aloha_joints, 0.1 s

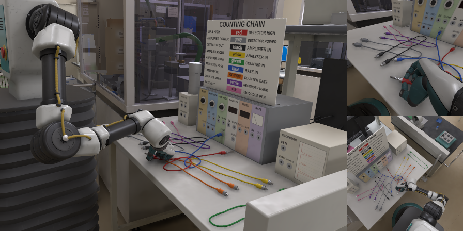R joints -20 30 118 57 -55 5, 332 -208 799, -10 52 -85, 98 20 0, 2, tips 17 34 106, 18 57 108, 6 45 62, -10 43 56, -22 42 51. Torso joints 380. Base. Camera -262 -1063 1266, 60 75 -27, 79 -62 3
[-0.348, 0.523, 2.065, 0.994, -0.963, 0.083, 0.02, 0.017, 0.034, 0.106, 0.018, 0.057, 0.108, 0.006, 0.045, 0.062, -0.010, 0.043, 0.056, -0.022, 0.042, 0.051, 0.380, 0.000, 0.000, 0.000]

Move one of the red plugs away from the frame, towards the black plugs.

[-0.349, 0.522, 2.066, 0.993, -0.964, 0.085, 0.00, 0.018, 0.036, 0.105, 0.019, 0.056, 0.106, 0.007, 0.044, 0.067, -0.010, 0.042, 0.057, -0.021, 0.041, 0.053, 0.380, 0.000, 0.000, 0.000]
